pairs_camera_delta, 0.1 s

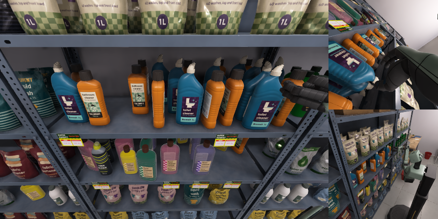R 412 -70 399, -20 -55 81, -98 11 -17, 61, tips 20 16 149, 31 96 150, 8 96 150, -13 49 79. Base. Head 0 31. Camera 1513, 0 -85 -52

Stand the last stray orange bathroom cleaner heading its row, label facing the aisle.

position x=+9 y=+38 z=+13 rotation rx=+0.0 ry=+4.7 rz=+2.9 grip=+2 thumb thumb_x=+0 thumb_y=-1 thumb_z=+0 index index_x=+0 index_y=+1 index_z=+0 middle middle_x=+0 middle_y=+1 middle_z=+0 ring ring_x=+0 ring_y=+0 ring_z=+0
